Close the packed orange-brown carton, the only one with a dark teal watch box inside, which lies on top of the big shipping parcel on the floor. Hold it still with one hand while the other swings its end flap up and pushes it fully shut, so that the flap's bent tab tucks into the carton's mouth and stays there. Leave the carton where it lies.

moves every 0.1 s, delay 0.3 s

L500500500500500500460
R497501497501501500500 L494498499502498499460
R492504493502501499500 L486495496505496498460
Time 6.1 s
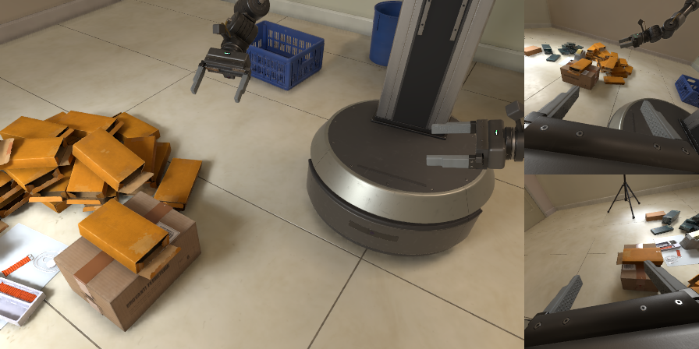C542 R471627466471544415405498532110e493543559 L589622409412529537540503592110e694554377

R485507488503502498500 L474490494509493497460
R479510484505503497500 L465487492512491496460
R476512481506504497500 L458485491515489495460
R476513481507504497500 L457485489516488494460
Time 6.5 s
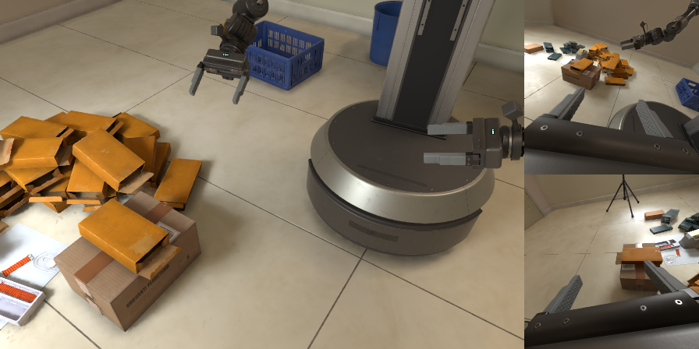C542 R469628464470545416406498533110e493544558 L586621408411529535537498593085e693554377

R476514481507504497500 L458485489516488494467
R476514481507504496500 L457485489515488494500
R477515481506504496500 L458485490515488494500
R477516482506503497500 L457485490515488494500
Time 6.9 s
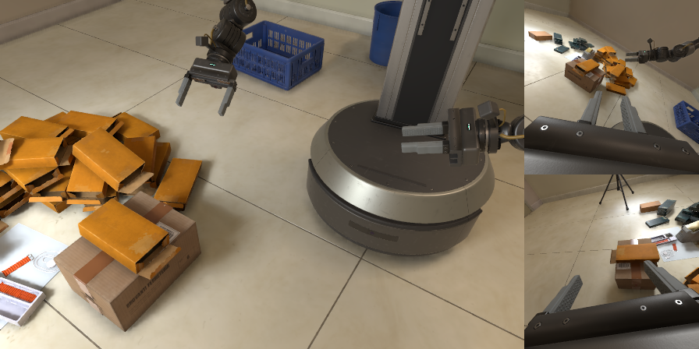C542 R461633457468552421407499537110e489547552 L570615405409529528522478595027e687557378

R478517482506503497500 L458485489515488494500
R478517482507504496500 L458486489515488494500
R478518482507504496500 L458486489515488495500
R478518483507504497500 L458486490515488495500
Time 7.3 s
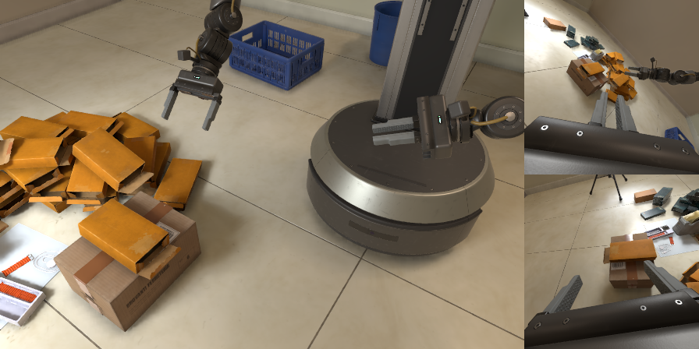C542 R451639450467560427409500541110e485550544 L554609401407532520505457590016e677561378

R479520483506504497500 L458486490515488494500
R480520483506504497500 L458485490515489494500
R479520484506504497500 L459485490515489494500
R479520484507503496500 L459486490515488494500
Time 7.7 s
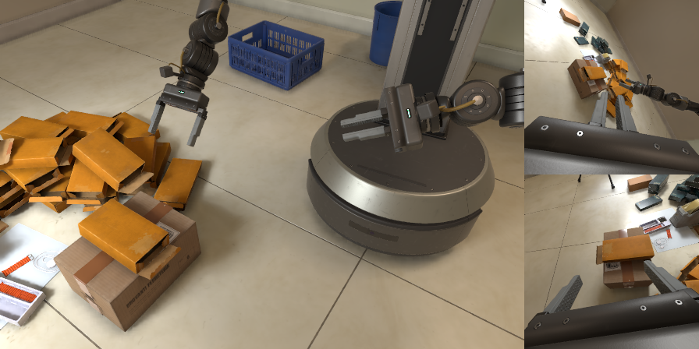C542 R443646443466567434411501546110e483555534 L538604397407535512488440579016e664563378

R480522485507504496500 L459486490515488494500
R481522484506504497500 L458486490515488494500
R482524486506504497500 L459486490515488494500
R482523486506504497500 L459486491515488494500
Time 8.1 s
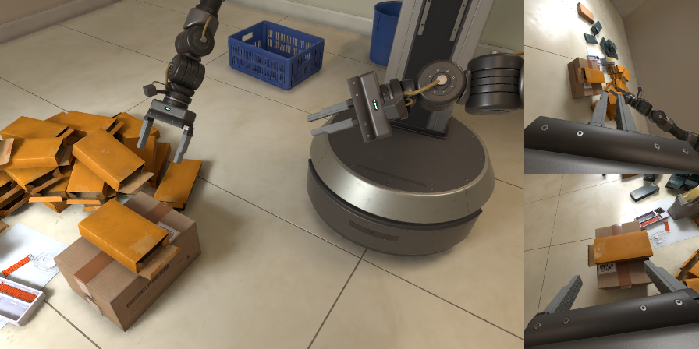C542 R435654437467574442414501550110e482560521 L521599393409541505471427562016e649562379

R484521487506503497500 L464487492513490495500
R488516490505502498500 L473491493510492496500
R492509495503502499500 L484494496506495498500
L493497499
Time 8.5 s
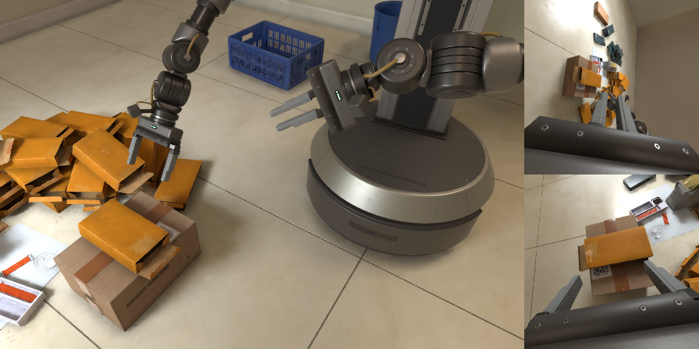C542 R428663431467580449417501555110e482563502 L505593390412547500457420541016e632560381

hold
hold
L500500500500500500500
hold
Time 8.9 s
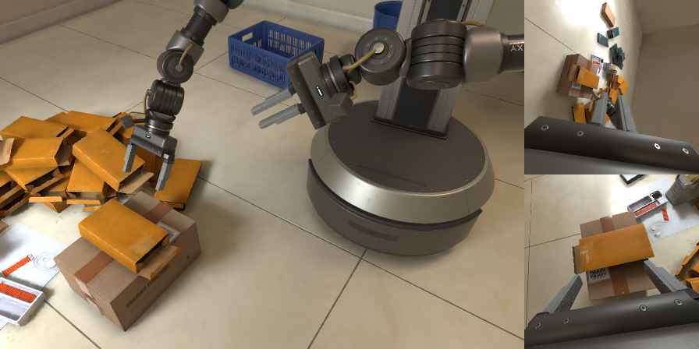C542 R425666429467582452418500557110e483564489 L499591388413550499453418532016e624557383

L500501500
R500499500e499502505 L500502500
Re498504508 L501504500
Re497505511 L501505500
Re496505511 L500506500e500505497
Re495506512 L500508500e499506497
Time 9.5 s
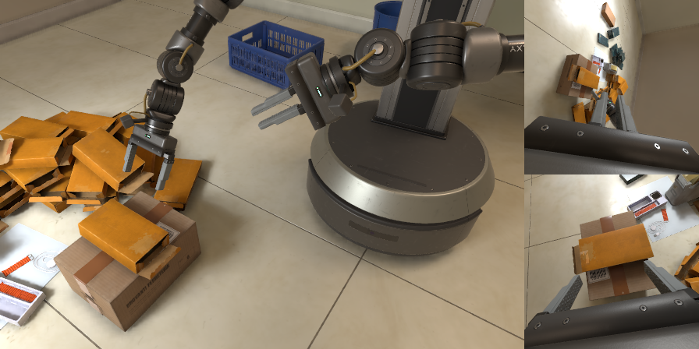C542 R425666429467582453418500557110e483564489 L499592388413550499453418532016e624558383

Re495506513 L500509500e499508498
Re495507514 L501511500e500511500
Re495508514 L500512500e500512500
Re494508515 L500513500e500513500
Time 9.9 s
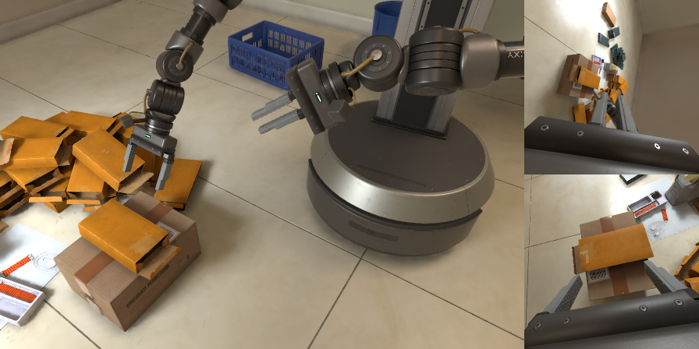C542 R425666429467582453418500557110e481566494 L499595388413550499453418532016e624560382

Re494509515 L500514500e500514500
Re493509515 L500515500e500516500
Re493510514 L500517500e500517500
Re493510514 L500518500e500518500
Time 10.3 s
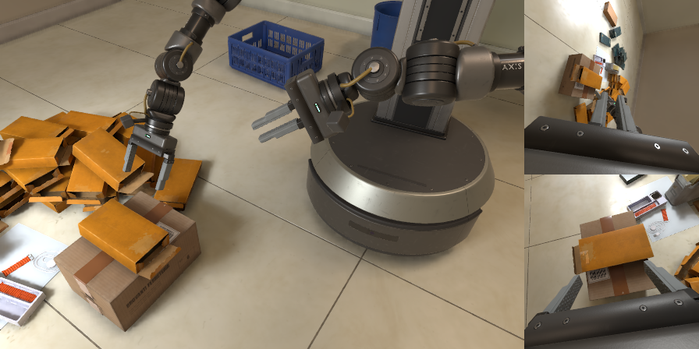C542 R425666429467582453418500557110e479569499 L500599388413550499453418532016e624564382

Re493510514 L500518500e500518500
Re493511514 L500519500e500520500
Re492511513 L500520500e500521500
R500499500e492511513 L500521500e500522500
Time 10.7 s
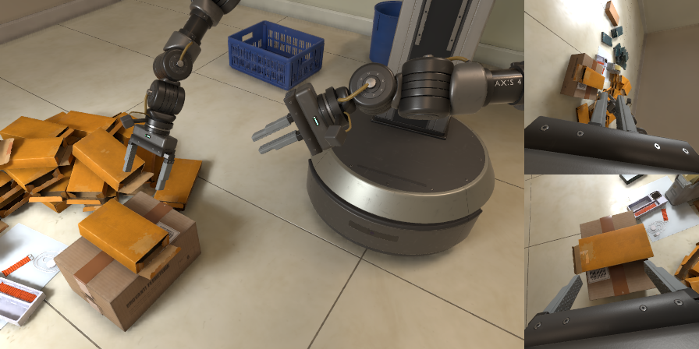C542 R425666429467582453418500557110e477572505 L499606388413550499453418532016e624570382

Re492511512 L501522500e500522500
Re493511511 L501523500e500522500
Re493511510 L501524500e500522500
Re492511509 L500524500e500522501
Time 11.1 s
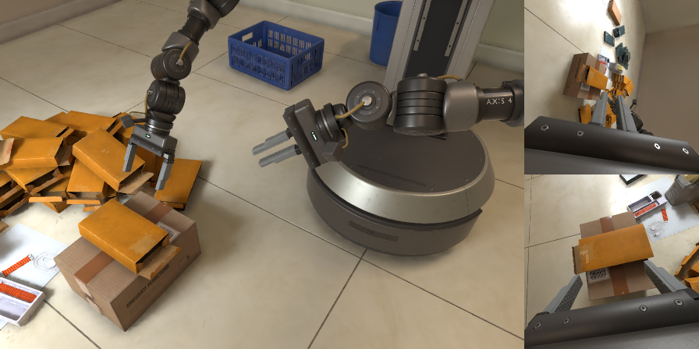C542 R425666429467582453418500557110e474576510 L499614388413550499453418532016e624578382

Re493511509 L500524500e499523501
Re492511508 L500525500e499524501
Re492511508 L500524500e500523500
Re492511507 L500524500e500524500
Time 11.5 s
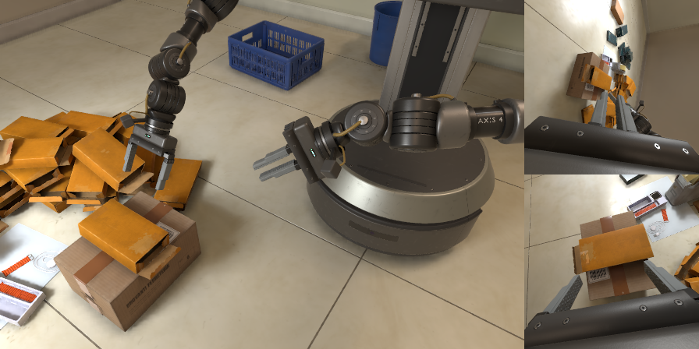C542 R425666429467582453418500557110e471581514 L500623388413550499453418532016e624587382

Re493511507 L500523500e500524500
Re493511506 L500523500e500524500
Re493511506 L500524501e500524500
Re493511505 L500524500e500524500
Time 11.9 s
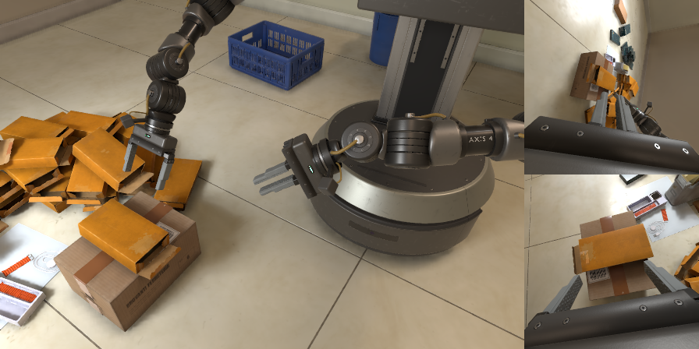C542 R425666429467582453418500557110e468585517 L500633388413550499453418532016e624596383

Re493510504 L500523500e500523500
Re493510504 L500522500e500523500
Re493510504 L500522500e500523500
Re493510503 L500522500e500523500
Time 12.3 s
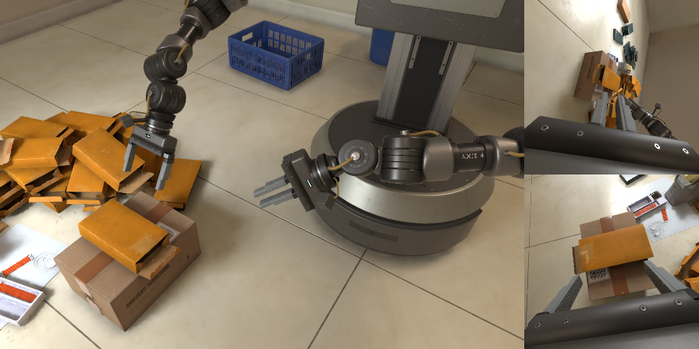C542 R425666429467582453418500557110e466589520 L500642388413550499453418532016e624605383

Re494510503 L500523500e500523500
Re494510502 L500523500e500523500
Re494510502 L500523500e500523500
Re494510502 L500523500e500523500
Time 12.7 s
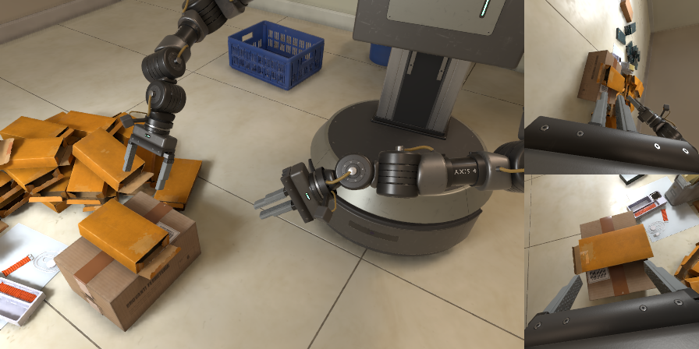C542 R425666429467582453418500557110e463593522 L499650388413550499453418532016e624614383

Re494511501 L500523500e500523500
Re494511501 L500523500e500523500
Re495511501 L500523500e500524500
R500500500e495510500 L501523500e500523500
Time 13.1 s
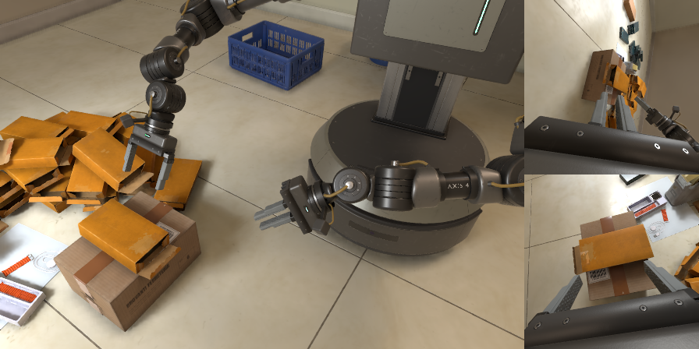C542 R425666429467582452418500557110e461597523 L499659388413550499453418532016e624623383

Re495510500 L501522500e500522500
Re495510500 L500521500e500522500
Re495511499 L500520500e500522499
Re495512499 L500520500e500522499
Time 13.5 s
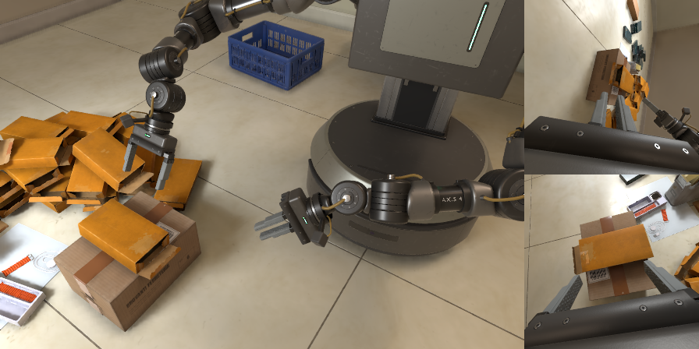C542 R425666429467582453418500557110e459601523 L500669388413550499453418532016e624632383

Re496512499 L500520500e500522498
Re496511499 L500518500e500521499
Re497510498 L500517500e500519499
Re497509498 L500515500e500516500
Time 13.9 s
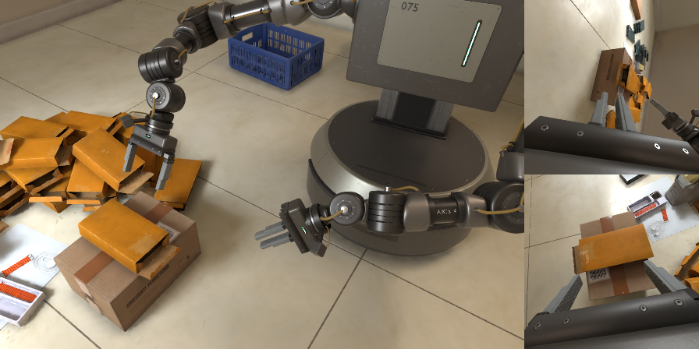C542 R425666429467582453418500557110e457605523 L500677388413550499453418532016e624641382

Re498508498 L500515500e500515500
R500501500e498508498 L500514500e500514500
Re498508498 L501513500e500513500
Re499507498 L500511500e500511500
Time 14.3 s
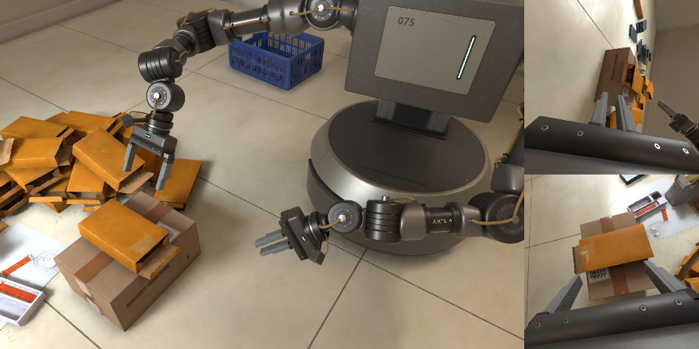C542 R425666429467582453418500557110e456609523 L499683388413550499453418532016e624648382

L500510500e500510501
L500509500e500508501
Re499504499 L500507500e500507500
L500506500e500506500
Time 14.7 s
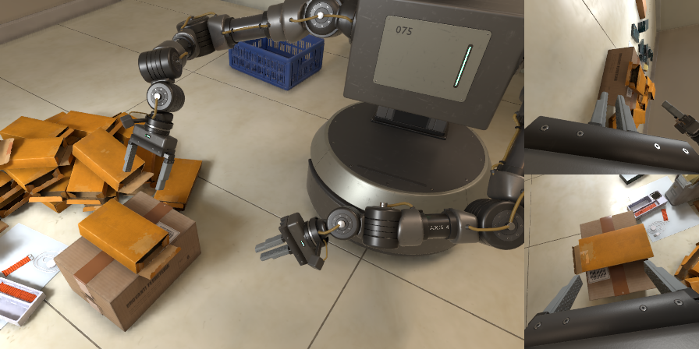C542 R425666429467582453418500557110e455612523 L500688388413550499453418532016e624653382

R500501500 L500505500e500505500
hold
L500501500
hold
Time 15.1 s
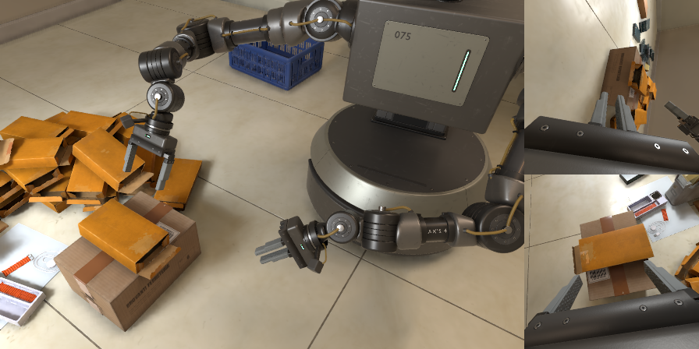C542 R425666429467582453418500557110e455613523 L500691388413550499453418532016e624656382

hold
R500515500
R500530500
R501546501
R501551501500499500500
R501555501
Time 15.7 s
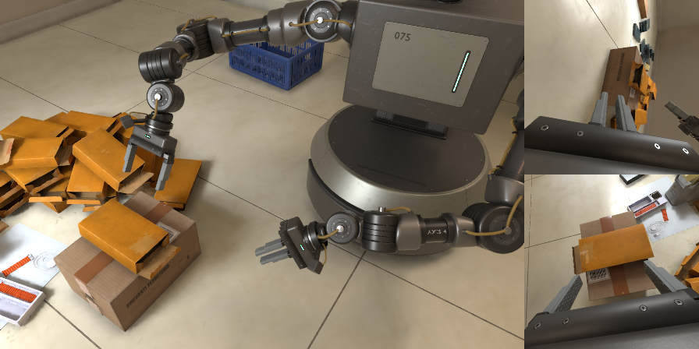C542 R425667429467582452418500557110e455614523 L500691388413549499453418532016e624657382

R500554500
R500545500500500500500
R500534501
R500524500
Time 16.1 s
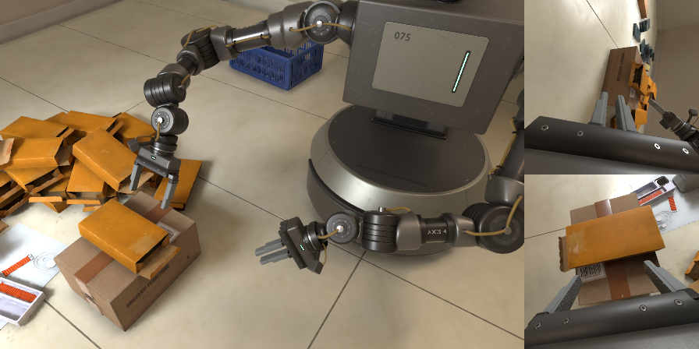C542 R425686429468582453417500556110e458623523 L500691388413550499453418532016e624657382

R502519500500500499500
R510512499
R521512499
R537513498500499498500
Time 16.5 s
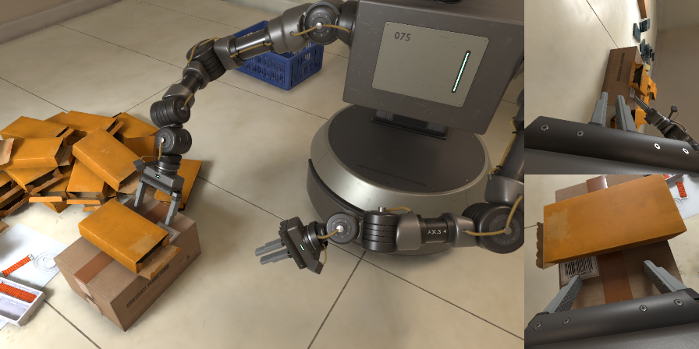C542 R425701429468582453417500556110e461631523 L499691388413550499453418532016e624657382

R549513498 L500501500
R555513497e508515504
R557513497502496497500e509518501
R557513497
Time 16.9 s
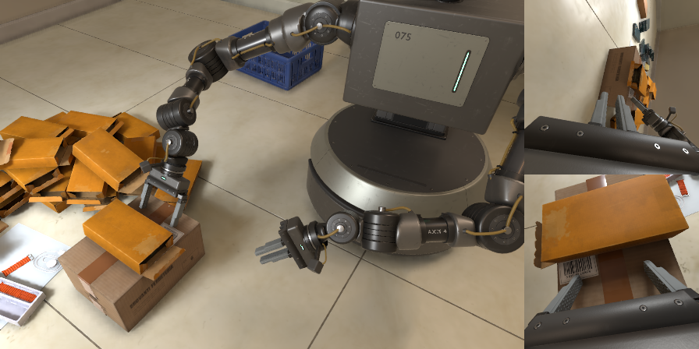C542 R430701429466581452418500557110e462632524 L499691388413549499453418532016e624657382

R555513498
R546513498502496497500 L500501500
R534511499
R521505500
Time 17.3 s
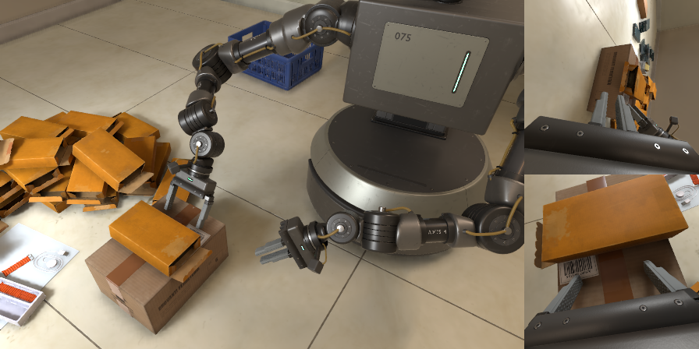C542 R449701427466580451418500557109e464636525 L500691388413549499453418532016e624657382

R512496500502496498500
R504482499501496499500
R496466495499497501500
R485457488497497502500
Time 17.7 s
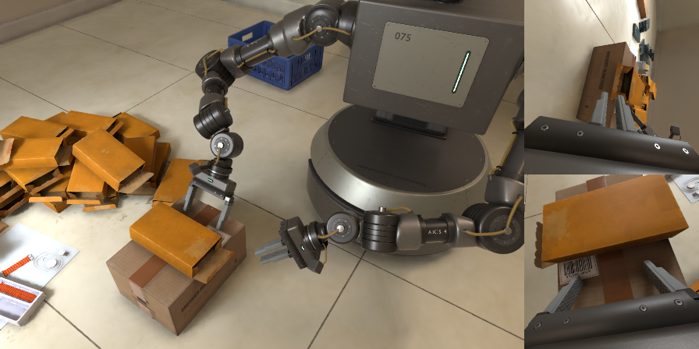C542 R461701427467581451417500556110e466640524 L500691388413549499453418532016e624657382

R474459480496497502500 L500500500
R462471472496497502500
R457484468496497502500
R462495471497497502500
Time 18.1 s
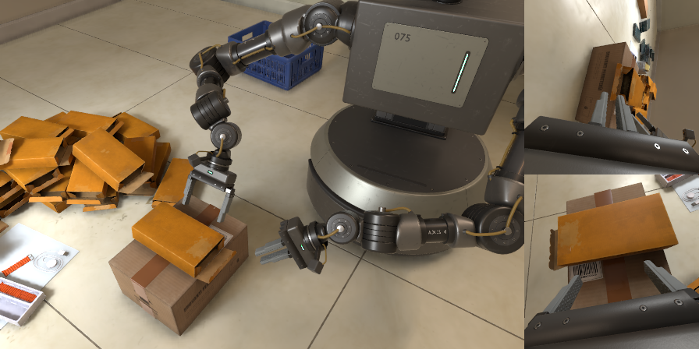C542 R460691425468580449415500553110e462634521 L500691388413550499453418532016e624657382

R470499479497498502500
R484501488
hold
R499500499
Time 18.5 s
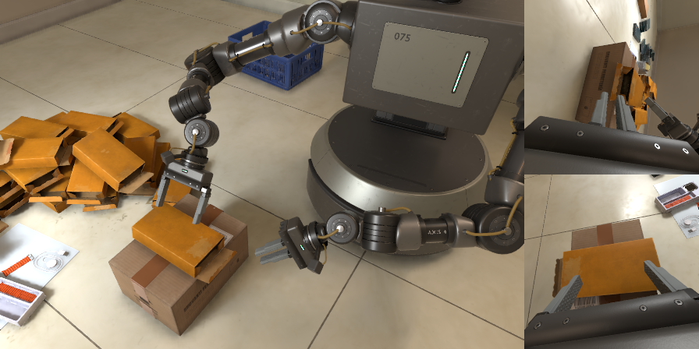C542 R445683414468577444413500549110e460633515 L500691388413550499453418532016e624657382

hold
hold
R500506500 L496503501
R500512501 L492507501
R501517501 L487511502
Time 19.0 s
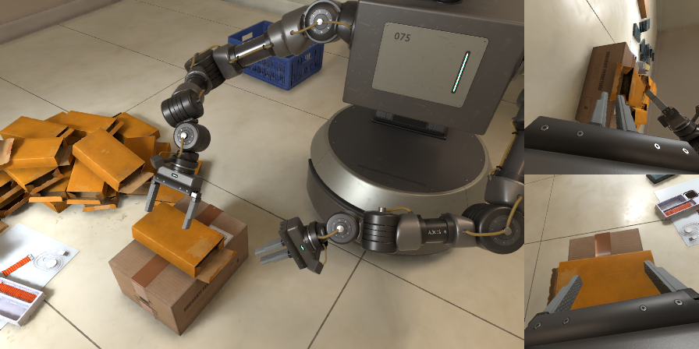C542 R441683411468576443413500549110e460634514 L500691388413550499453418532016e624657382

R501515501 L484514501
R501512500 L482515503
R500509500 L483515502
R500507500 L486512502
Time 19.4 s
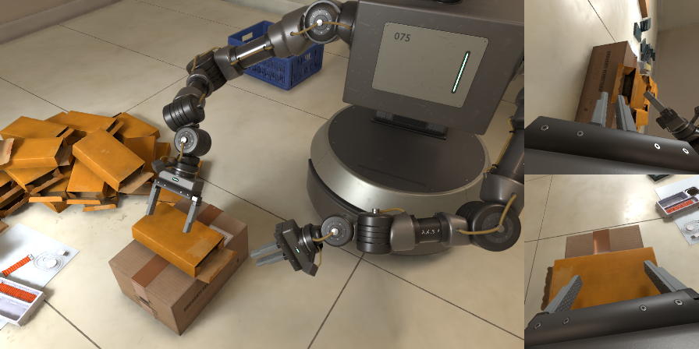C542 R441688411468576443413500549110e461635514 L496694388413550499453418532016e621657384

R500505500 L489508501
hold
L498502500
R500503500
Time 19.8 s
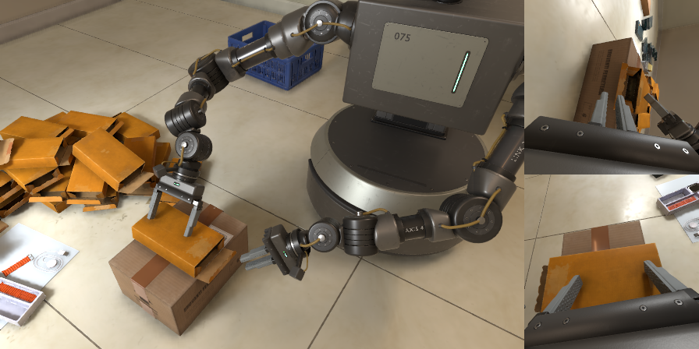C542 R441691411468576443413500549110e462637515 L490699389413550499453418532016e614656388

hold
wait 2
Le498494494
Le497490491
L499503501
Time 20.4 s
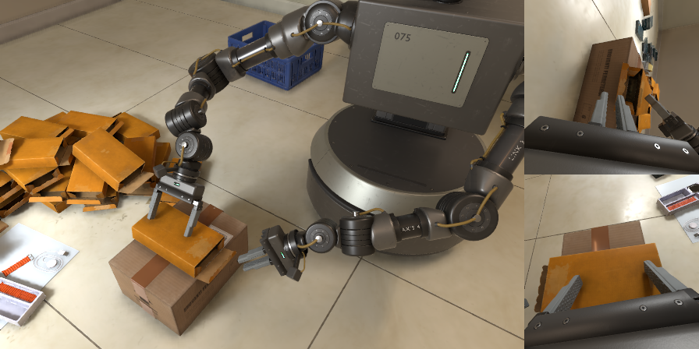C542 R441691411468575442413500549110e462638515 L489700389413549499453418532016e612655390

L496511503
L492517506
L490517507
L490512507
